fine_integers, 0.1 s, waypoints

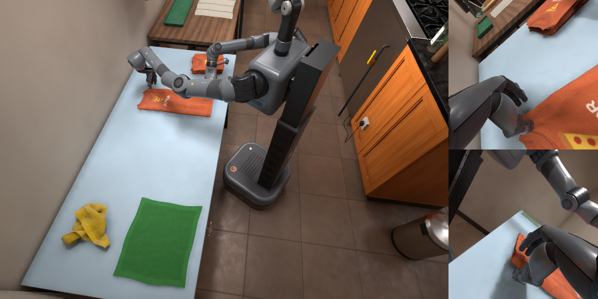R 401 43 841, -19 32 -93, -47 80 37, 39, tips 16 19 124, 26 75 125, 6 75 125, -15 75 121. L 721 229 844, -11 19 -97, -49 84 22, 40, tips 16 -19 123, 26 -75 125, 6 -75 124, -15 -75 121. Base. Camera -284 856 1841, 31 -44 -84, -79 -61 2
40094,4305,84122,7767,-28826,-5553,3947,1646,1896,12360,2608,7488,12462,560,7498,12467,-1510,7507,12100,72120,22879,84440,8007,-29561,-3322,3959,1643,-1891,12331,2608,-7486,12455,560,-7516,12438,-1511,-7510,12075,0,0,0

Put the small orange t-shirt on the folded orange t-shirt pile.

40432,3790,84920,7799,-28881,-5383,4196,1645,1689,12360,2608,7584,12462,560,7594,12467,-1507,7579,12100,72446,22326,85232,8015,-29535,-3569,4224,1642,-1685,12331,2609,-7693,12455,560,-7724,12438,-1511,-7717,12075,-2,0,6
